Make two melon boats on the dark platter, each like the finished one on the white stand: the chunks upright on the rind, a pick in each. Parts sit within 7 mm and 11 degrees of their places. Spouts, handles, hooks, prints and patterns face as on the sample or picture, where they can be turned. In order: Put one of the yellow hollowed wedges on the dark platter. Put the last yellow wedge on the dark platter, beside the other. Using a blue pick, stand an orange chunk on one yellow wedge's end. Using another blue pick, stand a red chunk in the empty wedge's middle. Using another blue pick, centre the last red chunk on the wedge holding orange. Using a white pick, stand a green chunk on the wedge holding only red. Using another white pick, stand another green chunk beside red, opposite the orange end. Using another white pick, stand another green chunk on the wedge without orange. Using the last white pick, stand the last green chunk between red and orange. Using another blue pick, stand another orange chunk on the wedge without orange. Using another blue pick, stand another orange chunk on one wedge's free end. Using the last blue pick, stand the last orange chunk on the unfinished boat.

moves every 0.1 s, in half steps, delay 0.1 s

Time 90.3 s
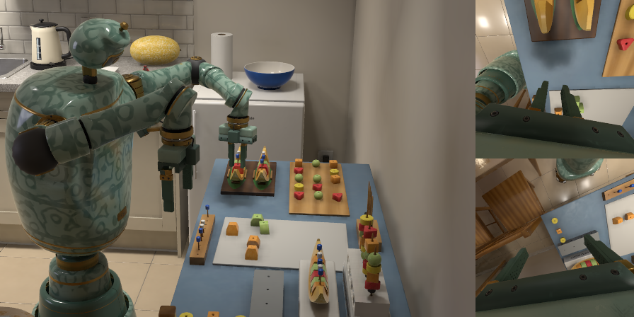C521 R467647574501600500527500596110e401611551 L499694727499600492594498466026e470632796

L460508399496486504500e558488434
L460508399496484504500
L460508399496484504500
L459510401496486504500
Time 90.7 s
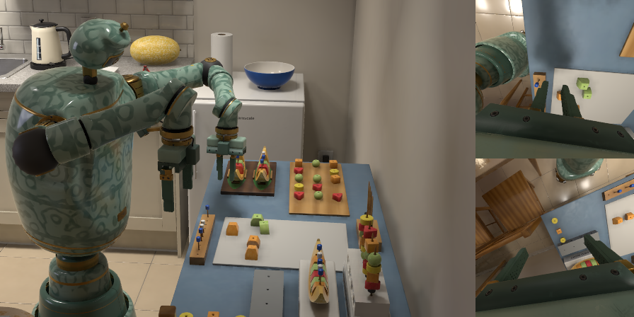C521 R467647574501600500526500596110e401611551 L491696705499599489597498477026e483630780

L459512401496488504500
L461518401496488502500
L463522403496490502500
L464528411496492502500
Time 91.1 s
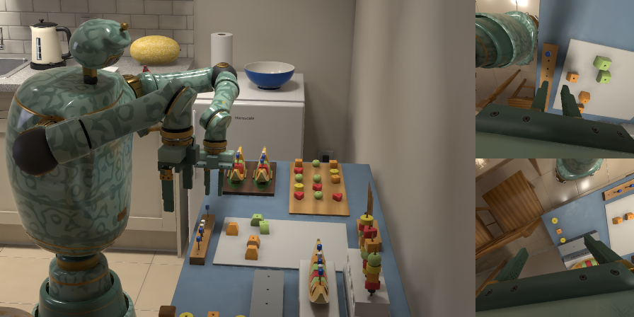C521 R467647574501600500526500596110e401611551 L483699683499599487599500487026e492631758

L471534424496494502500
L480534449496496502500
L491530473498498500500
L497518490
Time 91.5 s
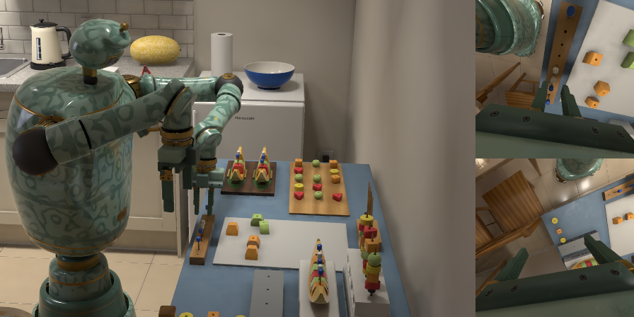C521 R467647574501600500526499596110e401611551 L477706669498599485600500491026e494635747

hold
hold
hold
L502508502498500500500
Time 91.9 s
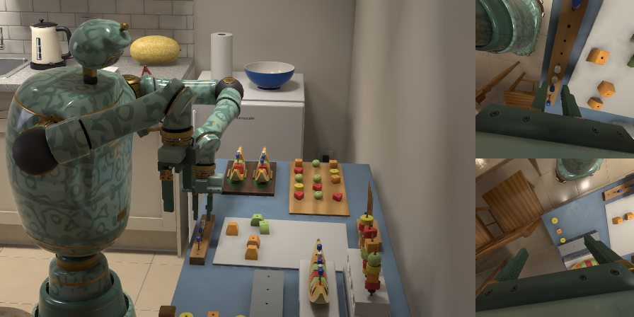C521 R467647574501600500526499596110e401611551 L477708668498599485600500491026e494636745

L502518502
L502526502
L500528500
L498522500
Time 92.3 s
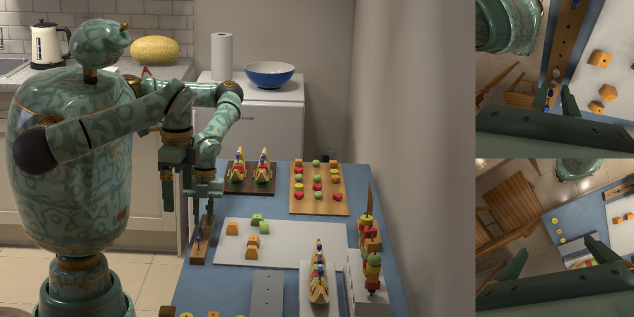C521 R467647574501600500527499596110e401611551 L477713668498599484600500491026e494640745

L500514500
L500508502
hold
hold
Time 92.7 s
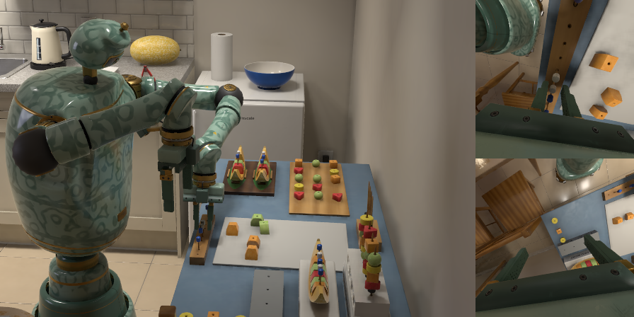C521 R467647574501600500526499596110e401611551 L477716668499599484600500491026e494642745

L500498500500500500483
hold
hold
hold
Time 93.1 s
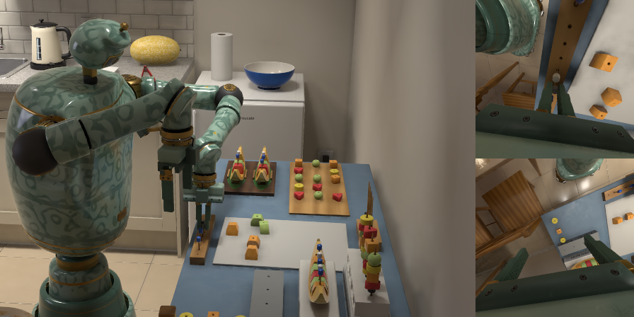C521 R467647574501600500527499596110e401611551 L477715668498599484600500491011e494642745

hold
hold
L500486500
L500470502
L502452504
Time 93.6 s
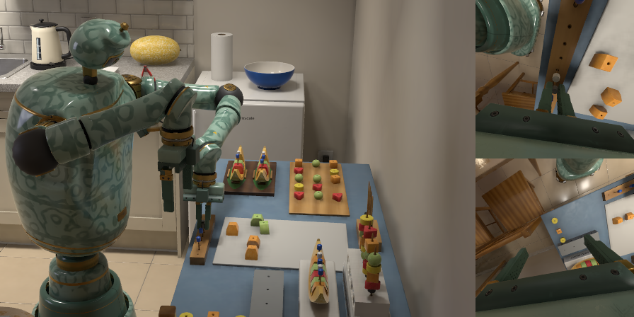C521 R467647574501600500526499596110e401611551 L477713668498599484600500491011e494640746

L509442507500498498500
L535446514500498496500
L560454523501496494500
L581470530501496494500
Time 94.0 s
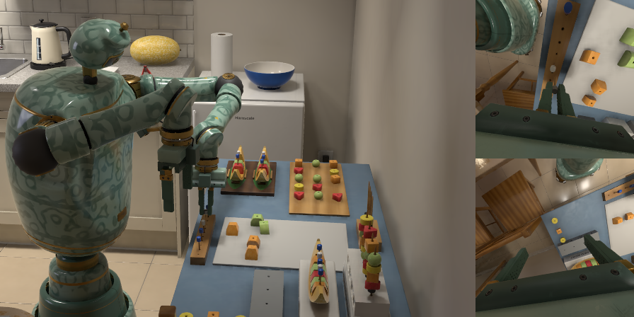C521 R467647574501600500526499596110e401611551 L481703670500599484600498492011e494633749

L593486533503494492500
L597498534503494492500
L597506534501494492500
L589512533501494490500
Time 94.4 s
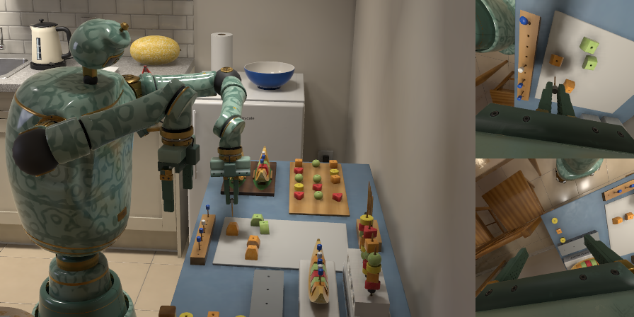C521 R467647574501600500526499596110e401611551 L503699678506599486600493496011e492632758

L579512529501494490500
L556514519
L533516510500496496500
L516510504
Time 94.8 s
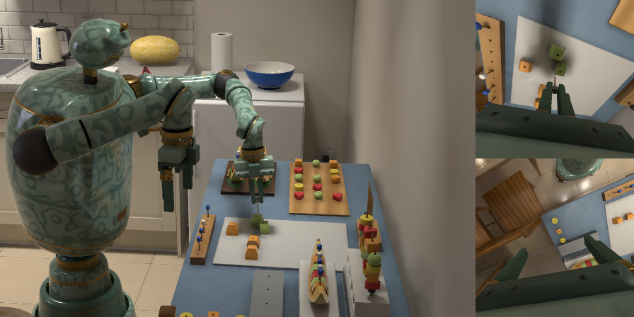C521 R467647574501600500527499596110e401611551 L518703684511599487599489500011e492635759

hold
L498500500
hold
hold
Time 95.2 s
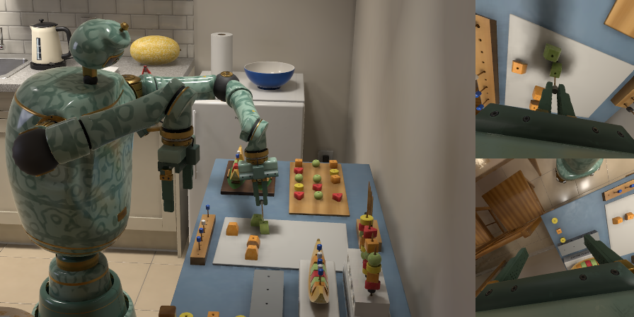C521 R467647574501600500527499596110e401611551 L519704684512598487599488501011e492636759

hold
L500506500500502498500
L500514498502502498500
L502520498
L502522500500500498500
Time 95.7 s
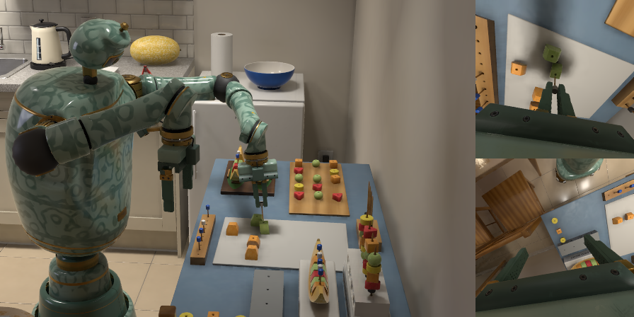C521 R467647574501600500526499596110e401611551 L519705684513598488599487500011e492636759

L502522500
L502522502
L502522500
L502518500
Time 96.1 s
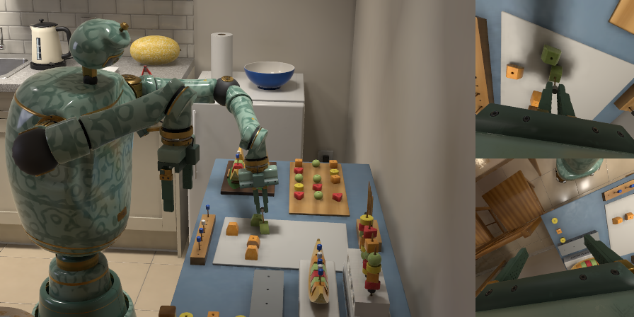C521 R467647574501600500526499596110e401611551 L520711684514598488599486500011e492640758

L502512500
hold
L500502502
hold
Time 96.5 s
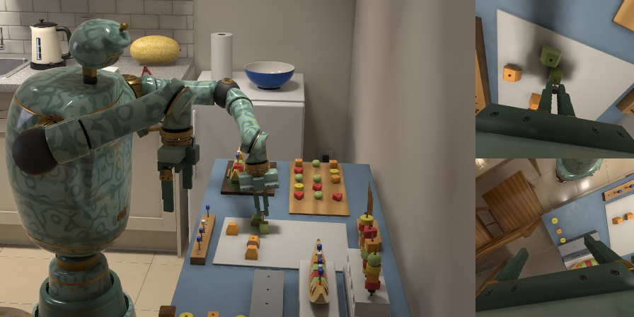C521 R467647574501600500527499596110e401611551 L520712684514598488599486500011e492641758

L500500502
L500486502
L500468504500496500500
L497442510500488502500
L494424519500478504500
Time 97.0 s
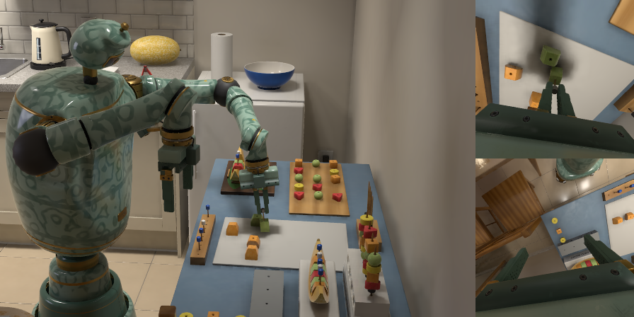C521 R467647574501600500526499596110e401611551 L520708684514598488599487502011e492637759

L491422541500470504500
L489430563499464506500
L484450581499462506500
L481468592499460506500
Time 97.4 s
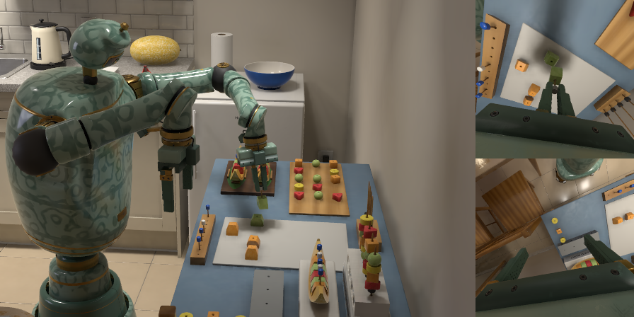C521 R467647574501600500526499596110e401611551 L519693692513599490597489522011e489629767

L480486598499462506500
L480496600500462504500
L480500600500460504500e447498574
L480502600500460504500e441504574
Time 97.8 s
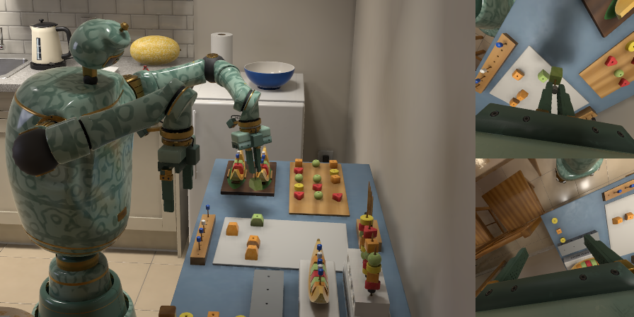C521 R467647574501600500527499596110e401611551 L514689716513599493585493552011e476626788

L480502600500460504500e435512573
L480502600500462504500e434514565
L480502600500462504500
L482502601500460504500
